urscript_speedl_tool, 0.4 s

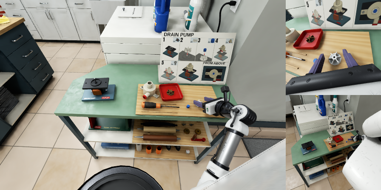R 310 550 453, -30 56 77, 94 1 35, 59. Base. Head -24 48. Camera 591, 0 74 67, 100 0 0

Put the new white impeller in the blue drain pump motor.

speedl(in_tool([-0.026, 0.000, 0.021, 0.00, 0.00, 0.00]), a=5)
rq_move(118)
set_base([0.000, 0.000, 0.000])
set_head([0.00, 0.00])
